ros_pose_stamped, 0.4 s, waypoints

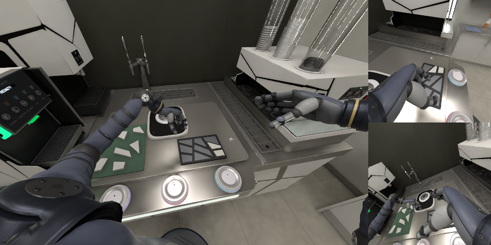R 469 -74 1383, -23 85 -47, 97 25 -2, 96, tips 15 -12 123, 21 106 124, 4 106 125, -13 107 122, -28 104 102. L 504 212 1153, -34 -52 -78, -89 44 10, 29, tips 15 -17 125, 15 -77 126, 6 -44 74, -10 -40 66, -21 -39 59. Camera 126 32 1597, 67 28 -69, 39 -92 0
right_pose: {position: {x: 0.4685, y: -0.0735, z: 1.3828}, orientation: {x: -0.529, y: -0.675, z: -0.310, w: 0.410}}
right_gripper: {position: 0.0960}
right_thumb: {thumb_x: 0.0150, thumb_y: -0.0120, thumb_z: 0.1231}
right_index: {index_x: 0.0211, index_y: 0.1056, index_z: 0.1242}
right_middle: {middle_x: 0.0039, middle_y: 0.1062, middle_z: 0.1253}
right_ring: {ring_x: -0.0125, ring_y: 0.1067, ring_z: 0.1216}
right_little: {little_x: -0.0281, little_y: 0.1043, little_z: 0.1022}
left_pose: {position: {x: 0.5041, y: 0.2122, z: 1.1532}, orientation: {x: 0.514, y: -0.791, z: 0.134, w: 0.304}}
left_gripper: {position: 0.0287}
left_thumb: {thumb_x: 0.0153, thumb_y: -0.0169, thumb_z: 0.1246}
left_index: {index_x: 0.0153, index_y: -0.0772, index_z: 0.1258}
left_middle: {middle_x: 0.0062, middle_y: -0.0438, middle_z: 0.0744}
left_ring: {ring_x: -0.0096, ring_y: -0.0403, ring_z: 0.0662}
left_little: {little_x: -0.0213, little_y: -0.0391, little_z: 0.0593}

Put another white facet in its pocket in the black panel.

right_pose: {position: {x: 0.4684, y: -0.0737, z: 1.3828}, orientation: {x: -0.530, y: -0.675, z: -0.310, w: 0.410}}
left_pose: {position: {x: 0.4458, y: 0.3549, z: 1.1514}, orientation: {x: 0.592, y: -0.738, z: 0.151, w: 0.285}}
left_gripper: {position: 0.0288}
left_thumb: {thumb_x: 0.0154, thumb_y: -0.0166, thumb_z: 0.1246}
left_middle: {middle_x: 0.0062, middle_y: -0.0437, middle_z: 0.0748}
left_ring: {ring_x: -0.0097, ring_y: -0.0403, ring_z: 0.0663}
left_little: {little_x: -0.0212, little_y: -0.0389, little_z: 0.0591}
